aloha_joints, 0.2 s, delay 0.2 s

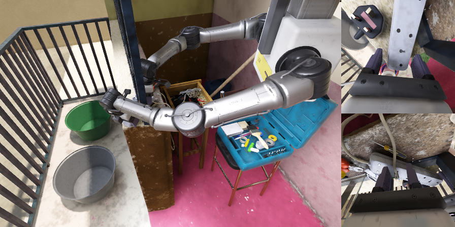R joints 81 5 -92 66 -100 81 -133, 610 34 1104, 9 3 -100, -25 97 0, 38. L joints 69 18 -62 45 81 -89 94, 677 165 1075, -11 -32 -94, -95 32 0, 70. Torso joints 512. Base. Camera 383 766 1686, 11 -73 -67, -99 -12 -4
[1.202, 0.309, -1.080, 0.793, 1.415, -1.555, 1.638, 0.74, 1.421, 0.095, -1.599, 1.153, -1.754, 1.409, -2.323, 0.40, 0.512, 0.000, 0.000, 0.000]

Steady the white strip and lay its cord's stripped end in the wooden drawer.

[1.198, 0.307, -1.080, 0.793, 1.412, -1.551, 1.640, 0.15, 1.406, 0.063, -1.599, 1.076, -1.730, 1.421, -2.372, 0.40, 0.512, 0.000, 0.000, 0.000]
